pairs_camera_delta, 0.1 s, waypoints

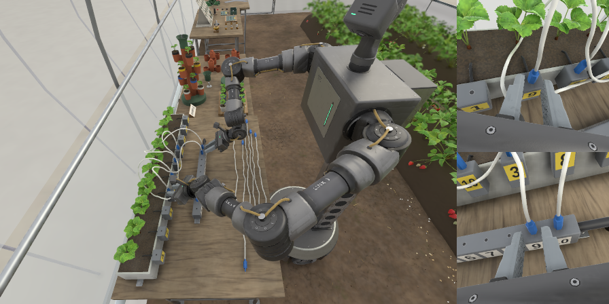R -110 -18 1097, -78 43 45, -3 -75 66, 23. L -233 161 871, -71 15 69, 42 -69 59, 23. Base. Camera 884, -4 -66 -75

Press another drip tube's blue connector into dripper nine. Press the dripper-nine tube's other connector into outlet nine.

R: position x=+47 y=-55 z=-10 rotation rx=+1.4 ry=+1.2 rz=-16.8 | L: position x=+56 y=-8 z=-34 rotation rx=-5.1 ry=+12.8 rz=+0.3
